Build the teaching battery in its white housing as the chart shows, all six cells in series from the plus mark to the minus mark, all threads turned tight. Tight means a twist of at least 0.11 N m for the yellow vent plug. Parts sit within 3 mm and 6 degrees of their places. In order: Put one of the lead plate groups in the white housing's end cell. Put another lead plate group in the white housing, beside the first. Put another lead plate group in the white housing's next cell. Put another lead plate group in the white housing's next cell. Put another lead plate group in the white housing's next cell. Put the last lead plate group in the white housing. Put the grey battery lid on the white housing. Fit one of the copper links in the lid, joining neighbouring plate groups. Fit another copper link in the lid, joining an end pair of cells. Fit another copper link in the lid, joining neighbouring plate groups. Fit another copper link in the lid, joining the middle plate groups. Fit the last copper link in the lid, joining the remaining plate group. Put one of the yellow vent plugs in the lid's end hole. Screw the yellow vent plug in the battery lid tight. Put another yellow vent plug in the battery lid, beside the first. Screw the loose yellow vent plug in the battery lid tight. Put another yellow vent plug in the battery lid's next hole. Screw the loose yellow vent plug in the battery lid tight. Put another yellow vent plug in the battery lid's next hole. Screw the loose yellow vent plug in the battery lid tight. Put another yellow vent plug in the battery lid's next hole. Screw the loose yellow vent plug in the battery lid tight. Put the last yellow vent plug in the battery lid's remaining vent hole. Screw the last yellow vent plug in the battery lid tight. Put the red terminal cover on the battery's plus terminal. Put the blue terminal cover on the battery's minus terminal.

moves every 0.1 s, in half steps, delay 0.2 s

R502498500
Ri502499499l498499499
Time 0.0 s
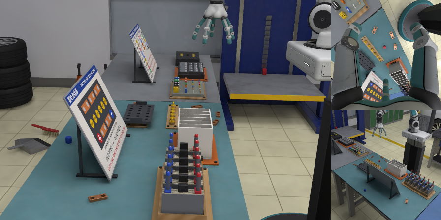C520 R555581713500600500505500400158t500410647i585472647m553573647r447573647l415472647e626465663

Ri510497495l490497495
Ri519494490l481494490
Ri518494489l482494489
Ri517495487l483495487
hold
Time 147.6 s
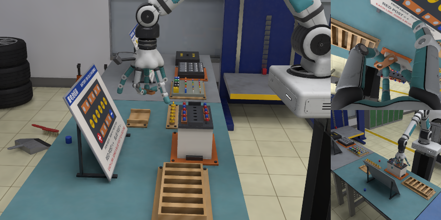C520 R490605581500600500561500580021t500481632i589471645m511515632r490515632l405469643e574483583

R563542596502554500500
R563542596502556500500
R563542596502556500500
R563542596500554500500
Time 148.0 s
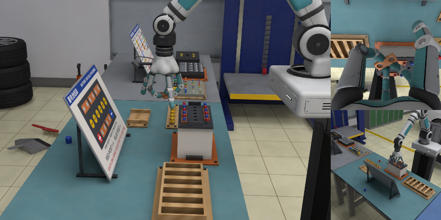C520 R504615602500600500588500547021t500481632i589471645m511515632r490515632l405469643e577482591

R561542592500552500500t500505497m500495498r500494497
R557538586502548500500
R544530567502538498500
R533520547502526498500
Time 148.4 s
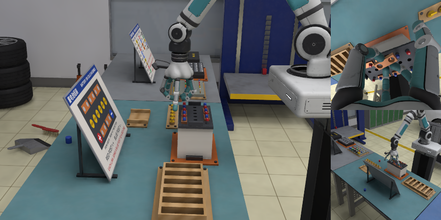C520 R517624622500600499600500509021t500481632i589471645m511515632r489515632l405469643e578482600

R515510524502514500500
hold
R502498500
hold
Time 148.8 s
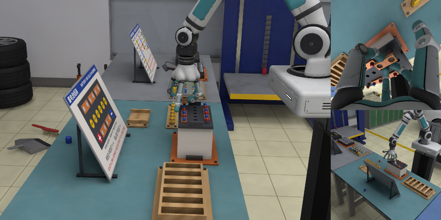C520 R521627628500600500600500496021t500481632i589471645m511515632r489515632l405469643e577483603

hold
hold
R502498498
hold
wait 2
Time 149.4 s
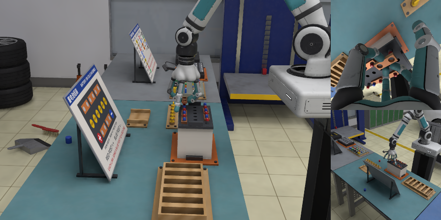C520 R521627628500600500600500496021t500481632i589471645m511515632r489515632l405469643e577483603

R504508502
R504518502500498500500
R502522502
R502520502
R502522500
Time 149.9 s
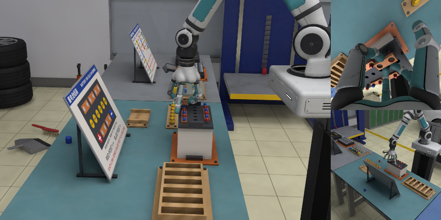C520 R521630628501600500600499497021t500481632i589471645m511515632r489515632l405469643e575485604

R502522500
R502514500
hold
hold
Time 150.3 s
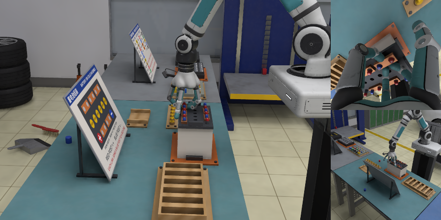C520 R521635628501600500600499497021t500481632i589471645m511515632r489514632l404468643e572487605

Rt500503499m500498499r500497499l500501500
R502498500t500501500m499500500r500500501l499500500
Rt500499500m500501500r500501500
Rm501501500r499501500l499500499
R504500500t500499500
